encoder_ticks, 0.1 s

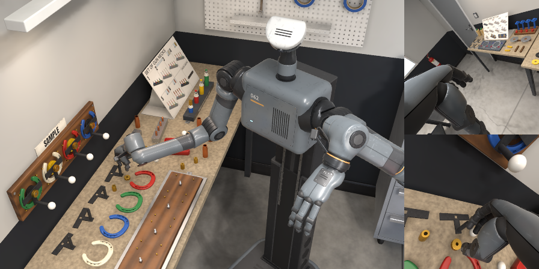R joints -2 14 18 90 -23 -87 82, 394 -568 952, -1 -1 -100, -16 -99 1, 28, tips 17 24 123, 26 69 124, 6 69 125, -13 40 66. L joints 14 85 27 123 86 -96 34, 472 381 1430, 0 0 -100, -100 0 0, 96, tips 17 13 122, 29 -106 123, 6 -107 125, -18 -107 121. Torso joints 857. Base. Camera 1207 749 2318, -55 -55 -63, -69 72 -3
2028,2212,2248,3071,1786,1055,2975,28,17,24,123,26,69,124,6,69,125,-13,40,66,2204,3011,2357,3445,3025,952,2431,96,17,13,122,29,-106,123,6,-107,125,-18,-107,121,857,0,0,2048

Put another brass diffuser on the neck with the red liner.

2119,2214,2239,2973,1760,1032,3038,28,17,24,123,25,69,124,6,68,124,-13,40,66,2203,3010,2359,3446,3025,950,2431,96,17,13,122,29,-106,123,6,-107,125,-18,-107,121,857,0,0,2048
